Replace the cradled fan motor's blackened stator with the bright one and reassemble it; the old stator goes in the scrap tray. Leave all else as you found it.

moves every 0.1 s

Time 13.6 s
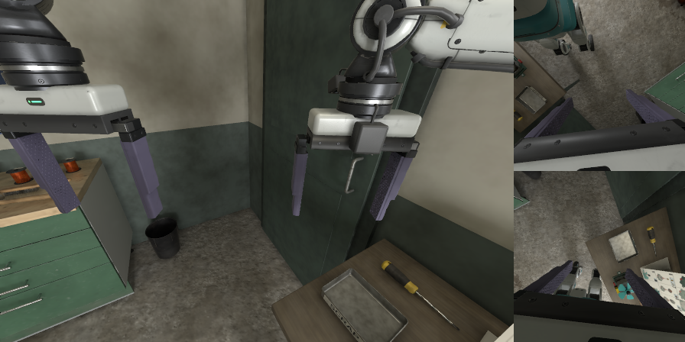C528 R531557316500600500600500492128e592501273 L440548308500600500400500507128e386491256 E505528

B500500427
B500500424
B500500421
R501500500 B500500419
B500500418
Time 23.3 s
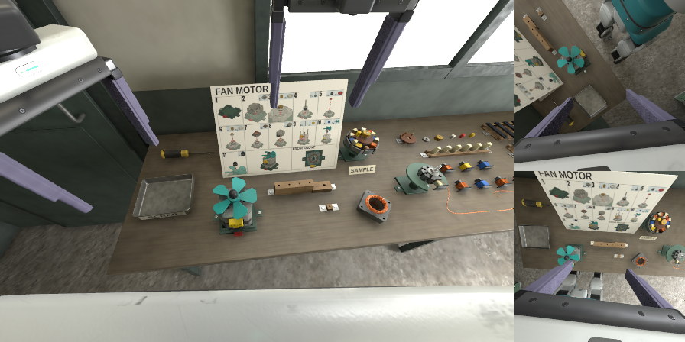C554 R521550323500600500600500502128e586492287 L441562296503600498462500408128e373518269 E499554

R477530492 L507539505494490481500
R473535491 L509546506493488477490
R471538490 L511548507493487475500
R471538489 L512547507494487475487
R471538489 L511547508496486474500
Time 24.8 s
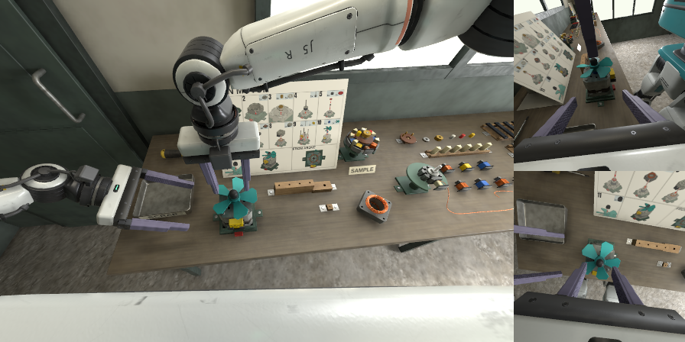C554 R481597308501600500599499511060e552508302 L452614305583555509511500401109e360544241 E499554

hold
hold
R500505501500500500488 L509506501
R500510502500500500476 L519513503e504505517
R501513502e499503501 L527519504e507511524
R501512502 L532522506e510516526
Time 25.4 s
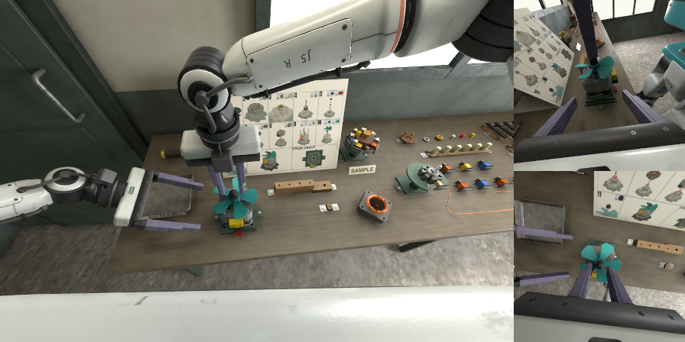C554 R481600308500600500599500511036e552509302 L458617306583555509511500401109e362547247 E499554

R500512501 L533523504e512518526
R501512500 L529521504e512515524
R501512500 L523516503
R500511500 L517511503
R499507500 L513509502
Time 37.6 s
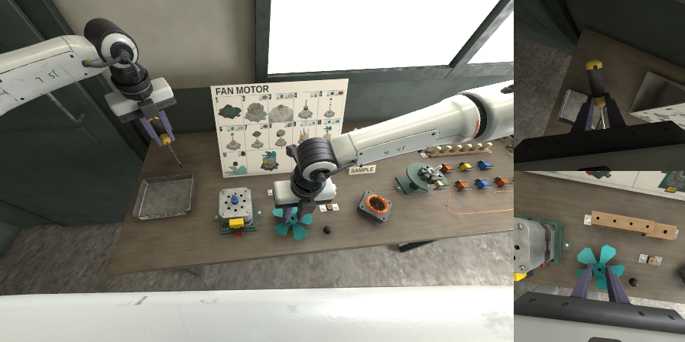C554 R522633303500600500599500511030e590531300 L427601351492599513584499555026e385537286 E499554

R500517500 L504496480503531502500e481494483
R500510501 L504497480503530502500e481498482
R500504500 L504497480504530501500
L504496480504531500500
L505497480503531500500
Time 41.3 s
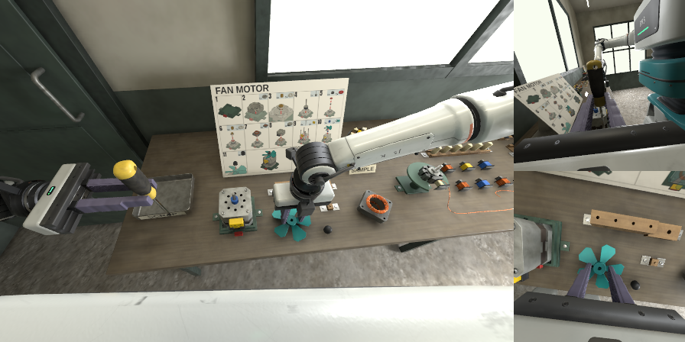C554 R522632303500600500599500511039e589532300 L444582297599506511511500401026e359538229 E499554

R496461500
R492453501
R488451502
R482453502
R471463503
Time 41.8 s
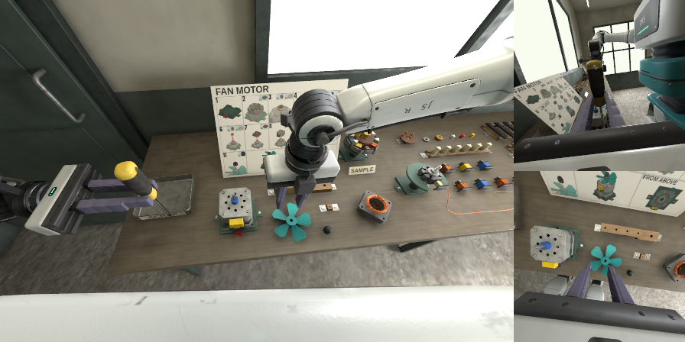C554 R515608304500600501599500511039e588519299 L444583297599506511511500401026e359538229 E499554

R460473505e463485510
R453484507e455489511
R450492507
R449495507
R452499507500500501495
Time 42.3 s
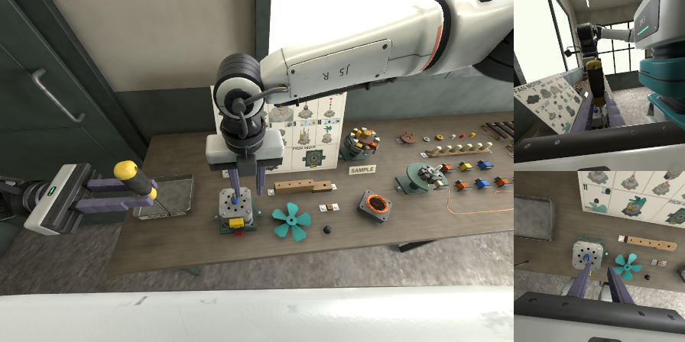C554 R488601308500600500599500511039e564515304 L444582297599506511511500401026e359538229 E499554

R467512505
R482524503
R493526502
R499522501
R501519500
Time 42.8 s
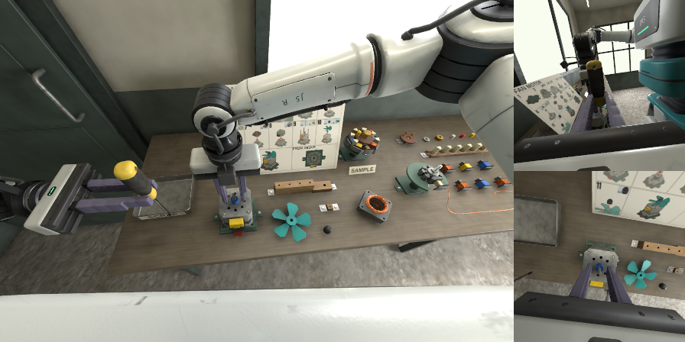C554 R481612309500600500599500511034e553522306 L444582297599506511511500401026e359538229 E499554

R500516500
R500508500
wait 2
R500500500
R500501500500500500478
hold
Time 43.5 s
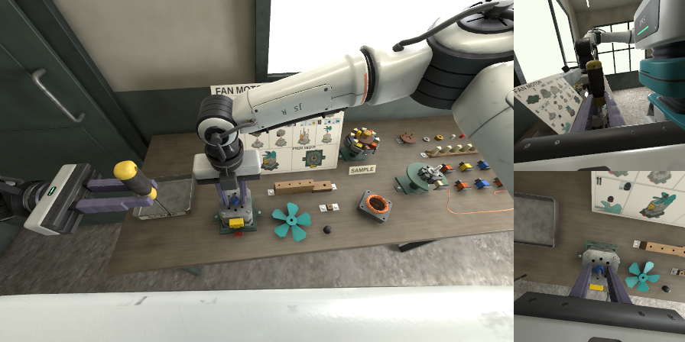C554 R481615309500600500599500511034e553525306 L444582297599506511511500401026e359538229 E499554

R500500500
hold
hold
hold
hold
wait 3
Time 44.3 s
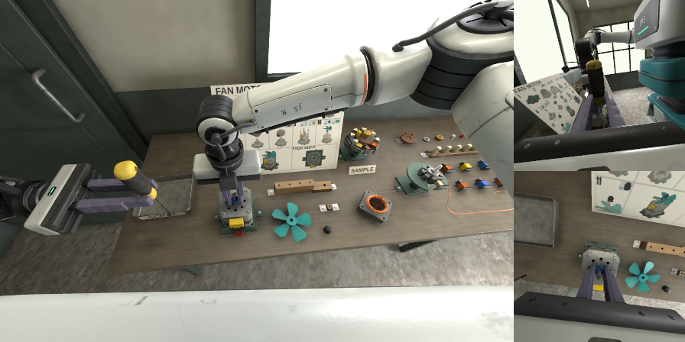C554 R481615309500600500599500511019e553525306 L444582297599506511511500401026e359538229 E499554

R500488500
R500475500
R501465499
R504464497e506477495
R516479486e515482496
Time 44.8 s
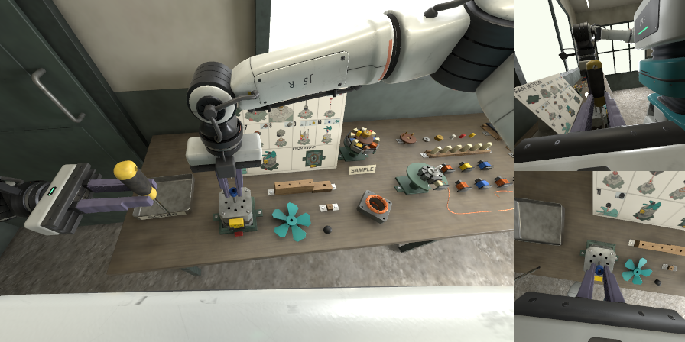C554 R482602308500600500599500511019e555517305 L444582297599506511511500401026e359538229 E499554

R529497474
R536507469
R536512468
R532522471
R526532476
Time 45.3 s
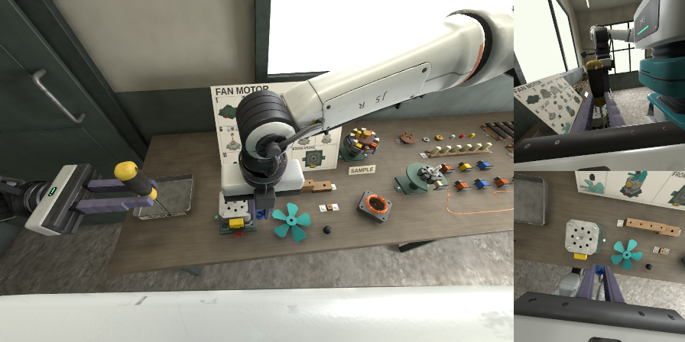C554 R500607293499600501599501511019e571516303 L444583297599506511511500401026e359538229 E499554

R518540484
R511546491e496522505
R506548495
R503546497
R502537499
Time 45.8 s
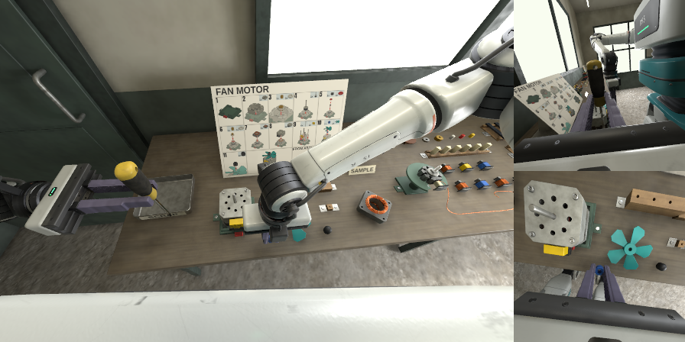C554 R506629288500600500599500511019e570529306 L444583297599506511511500401026e359538229 E499554

R501526500
R500516500
R499510500
hold
hold
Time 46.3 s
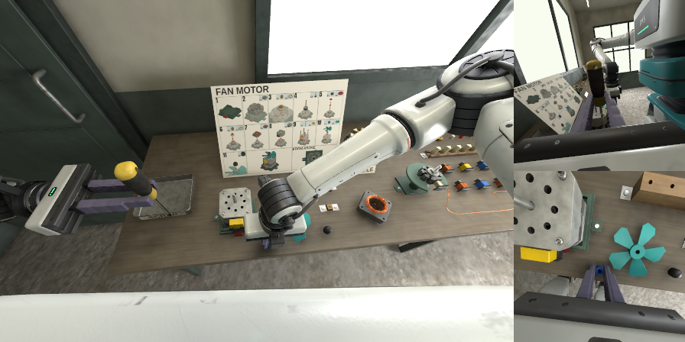C554 R506640287500600500599500511019e568535306 L444583297599506511511500401026e359538229 E499554

R500501500500500500510
R500501500500500500509
hold
hold
R500498500
R500486500
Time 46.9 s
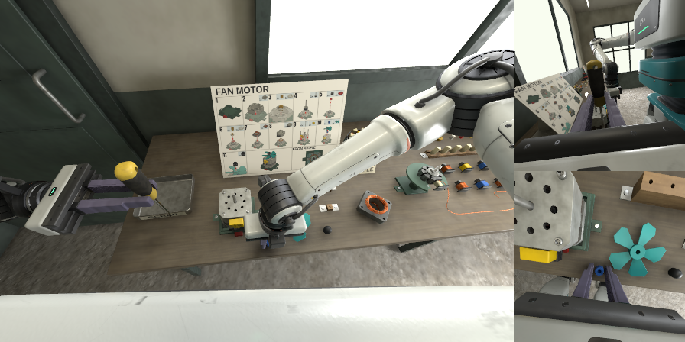C554 R506640287500600500599500511028e568535306 L444583297599506511511500401026e359538229 E499554

R500473500
R500461500
R501453500 L502500500
R500450500 L513500501
R499449500e507467491 L527500503
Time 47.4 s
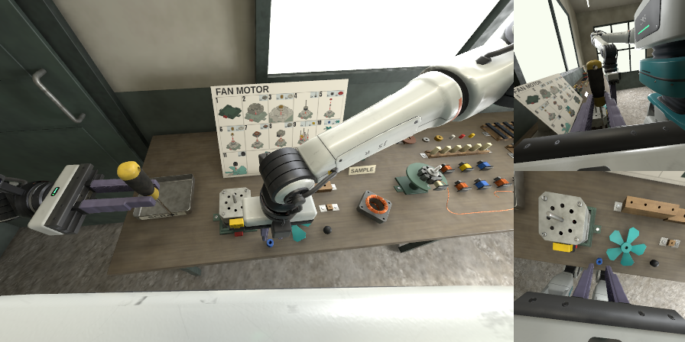C554 R506618288499600500599501511028e573521304 L447583297599506510510500401026e359539230 E499554

R497449501 L537500504
R495449502 L541499504
R493450503 L543499504e503508523
R491450503 L543500504e505508526
R489450504 L536500504
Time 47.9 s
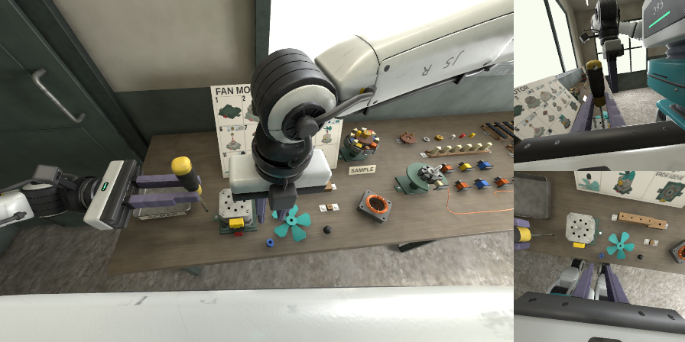C554 R503590289499600500599500511028e576506299 L469582299599506510510500401026e360543241 E499554

R487451505 L527500502
R486452506e490479491 L514500501
R484452506500500499504
R478456509
R470464512500500500518
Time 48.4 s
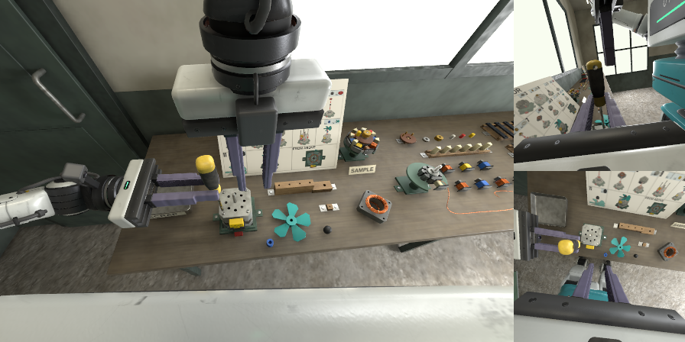C554 R494563292500600500599500511028e569495295 L477582300599506511511500401026e361545246 E499554

R462476516
R459487517500501500506
R465495514e465499499 L500500500
R475500511e476499498
R487501506
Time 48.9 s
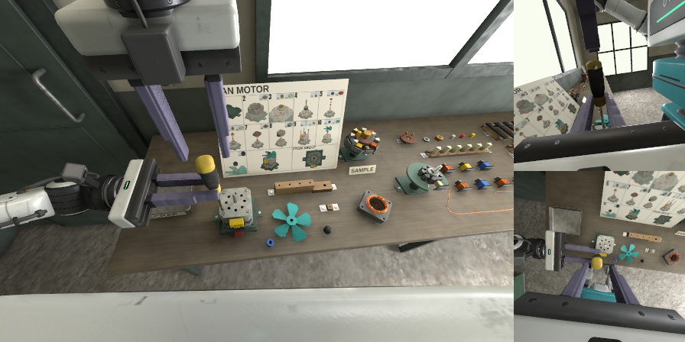C554 R476556299501600499599499511052e550493294 L477582300599506511511500401026e362545246 E499554

hold
hold
hold
hold
R500510501500500500496
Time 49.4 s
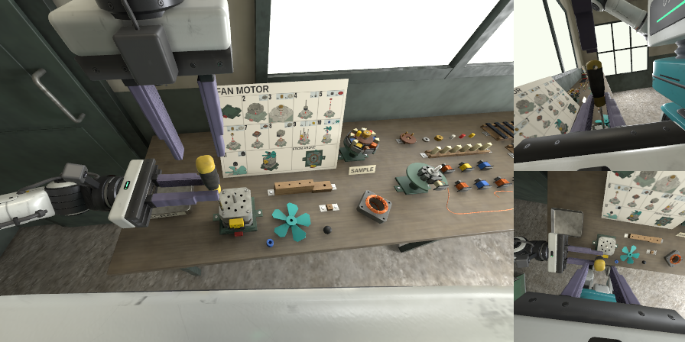C554 R474556300500600500599500511052e549494294 L477582300599506511511500401026e361546246 E499554

R500520501500500500494
R501526500
R500528500
R500526500 L500500500
R500522500
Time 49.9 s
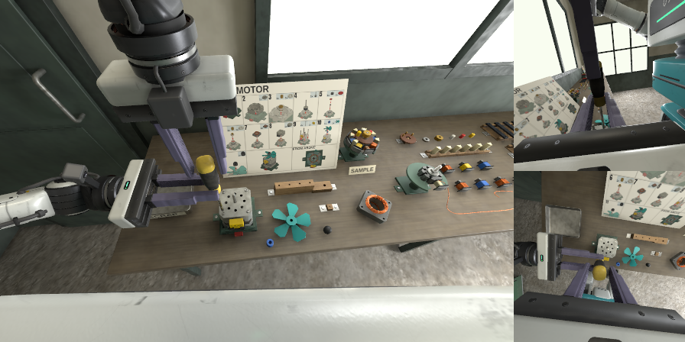C554 R474569300500600500599500511046e549499298 L477582300599506511511500401026e361546246 E499554

R500517500
R500512500
R500507499
hold
hold
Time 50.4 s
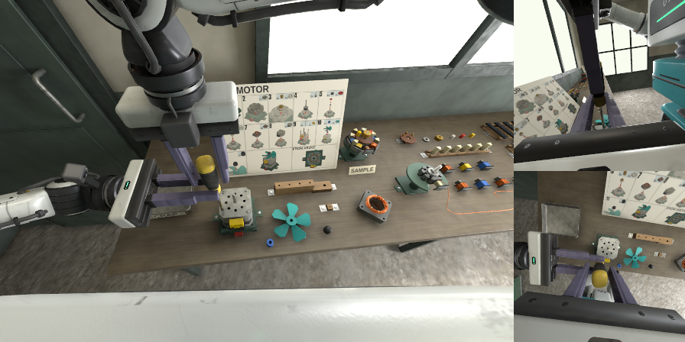C554 R474575300500600500599500511046e549502299 L477582300599506511511500401026e362546246 E499554

R500499500500500500460
R500499501500500500460
R500500501500500500460
R500500500
hold
R500500499500500501471
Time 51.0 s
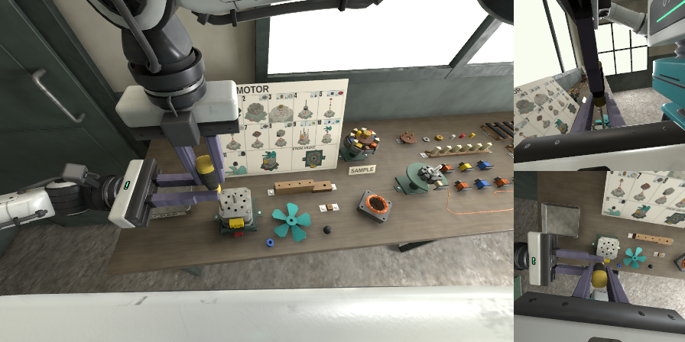C554 R474575300501600500599499510029e549502299 L477582300599506510511500401026e361546246 E499554

hold
hold
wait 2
L500500501500500499500
hold
hold
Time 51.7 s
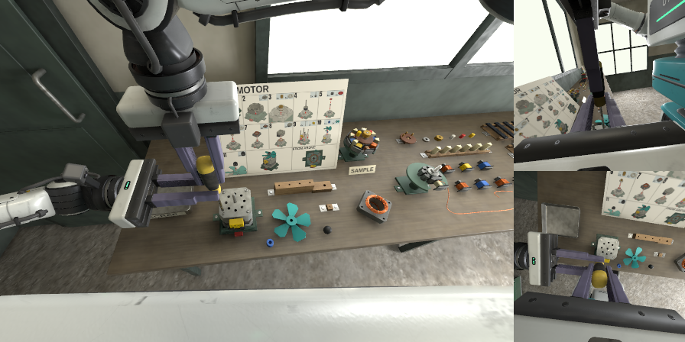C554 R474575300500600500599500510028e549502299 L477583300599506510510500401026e362546246 E499554

L500499500500500499516
hold
hold
L500500500
R500499501 L498500500500500500510
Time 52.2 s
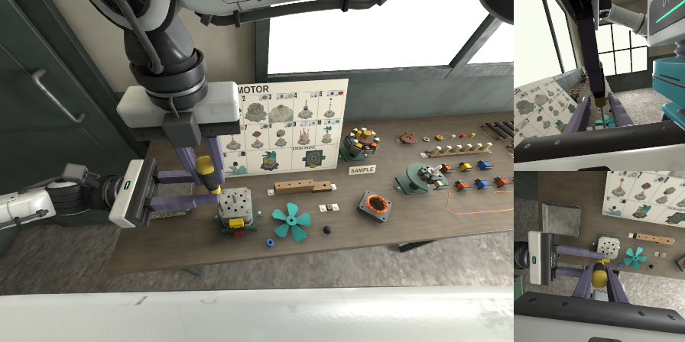C554 R474575300500600500599500511028e549502299 L477582300599505510510500401051e362546246 E499554

L487500499
L475499497500500500536
L463498495
R500500500500504499500 L457498495500500500539
R500500500500524499500e498491495 L463498496
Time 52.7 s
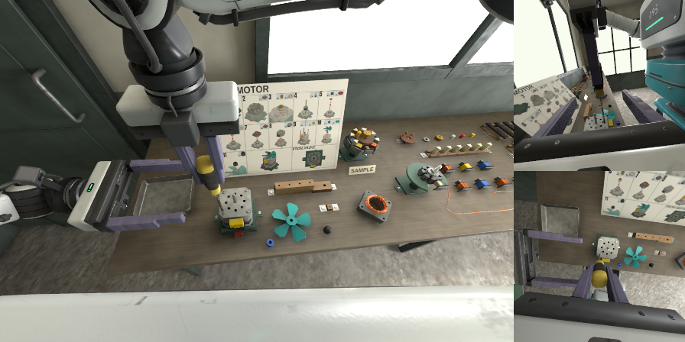C554 R474575300500600500600500503028e549502299 L459582298599506511511500401112e359541236 E499554

R500500500501545500500 L474499497
R500500500501554500500 L487499499
R500500500500556501500e498484490
R500499500500556501500
R500499500500556500500
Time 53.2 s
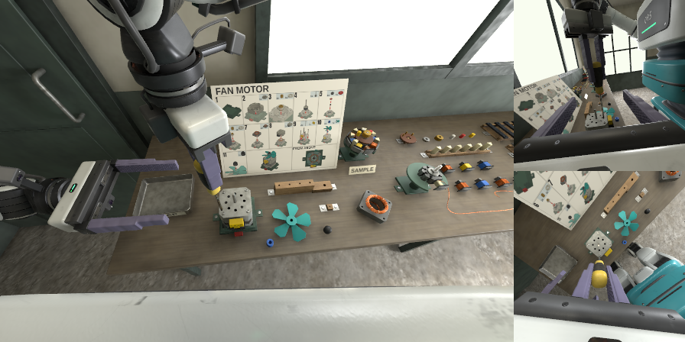C554 R474575300500600500554500416028e548493294 L454581298599505511511500401112e359540232 E499554

R500500500500556500500e494483487
R500500500500556500500
R500499500500557501500
R500499500500557501500e492482483
R500500500500556500500
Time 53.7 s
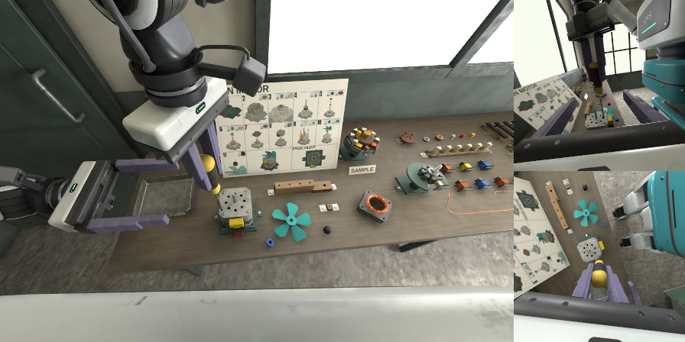C554 R474575300500600500451500413028e544484286 L454581298599505510511500401112e359540232 E499554

R499500500500556500500
R500500500500556500500
R501500500500556500500
R500501500500556500500
R499502500500556500500e490493488
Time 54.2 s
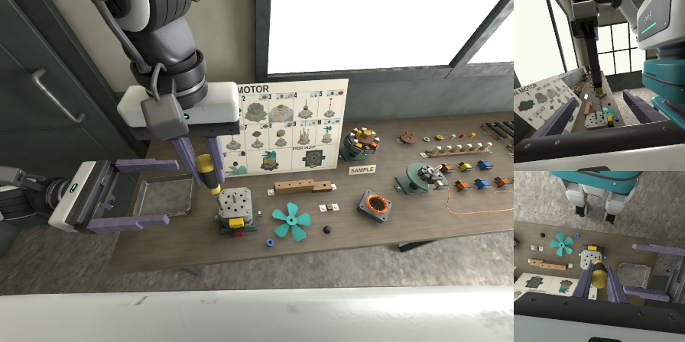C554 R474575300500600500400500502028e538476276 L454581298599505511511500401112e359540232 E499554

R500503500500556500500e496499498
R501504500500556500500e499501501
R500504500500556500500e499502502
R500503499500552500500e498501500
R500502499500532500500
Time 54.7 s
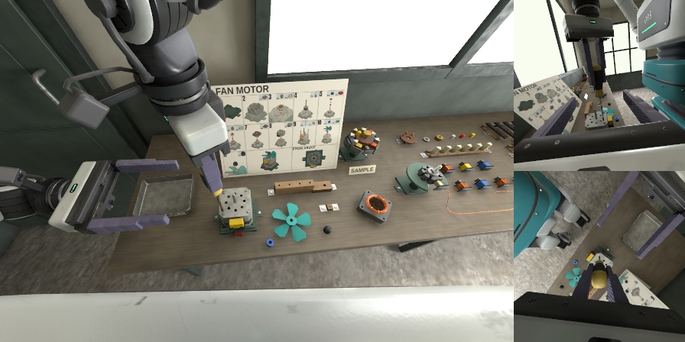C554 R474577300500600500443499582028e537476276 L454581298599505511511500401112e359540232 E499554

R500500500500511500500
hold
hold
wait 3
R500501499
R500503499499501499500
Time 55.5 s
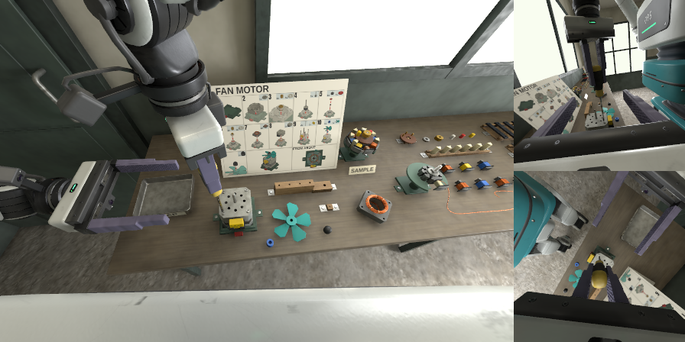C554 R474577300500600500451499587028e537476275 L454581298599505511511500401112e359540232 E499554

R500506499e498504505
R500509499500496500500e503507511
R500506500500475500500e510512518
R501504500500453500500
R501504500499443500500
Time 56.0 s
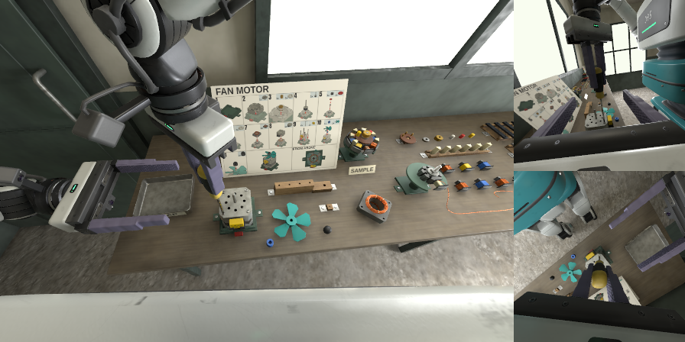C554 R474579300501600500417500556028e540481282 L454581298599505511511500401112e359540233 E499554

R501504500499441500500
R501504500499440500500
R501504500499440500500
R501503500499441500500
R501503501499441500500
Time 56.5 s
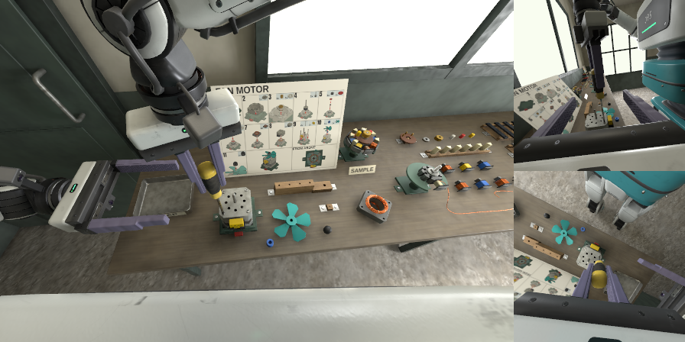C554 R474580300501600500409501459028e545491292 L454581298599505511511500401112e359540233 E499554

R501503501499441500500e507517513
R501503501499441500500
R501503500499440500500
R501503501499440500500
R500503501499441500500
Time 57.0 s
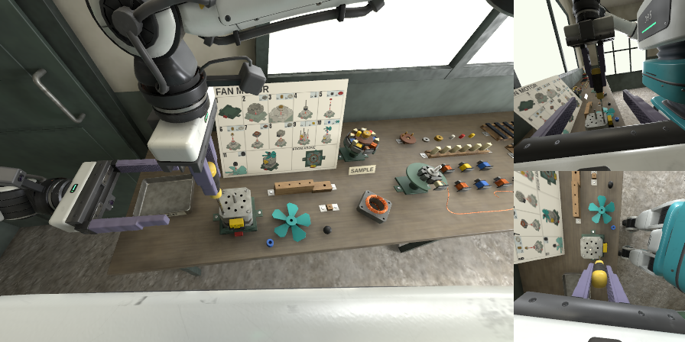C554 R474580300501600500508500400028e548500298 L454581298599505511511500401112e359540233 E499554

R500503500499441500500e502515507
R500503500500441500500
R500503500500441500500
R500503500499440500500
R500503500499440500500
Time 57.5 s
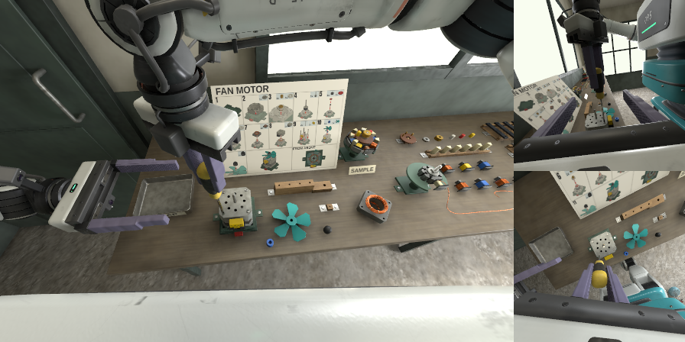C554 R474579300500600500593500464028e549508302 L454581298599505511511500401112e359540232 E499554

R500503500499441500500e500511504
R500503500499441500500
R500503500500441500500e499506502
R500503499500441500500
R500503499500441500500
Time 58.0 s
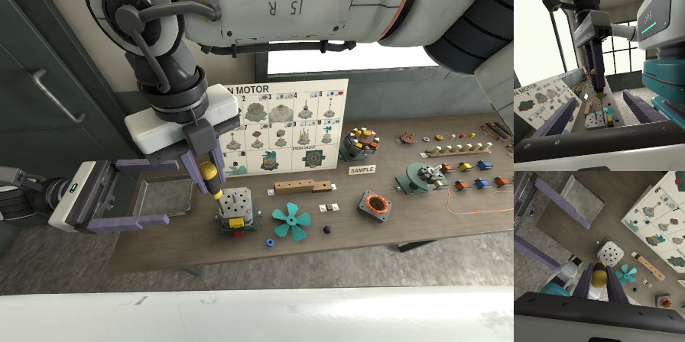C554 R474579300500600500573500568028e549513304 L454581298599505511511500401112e359540233 E499554

R500503500499445500500
R500503500499465500500
R500503499500487500500
hold
R500503500
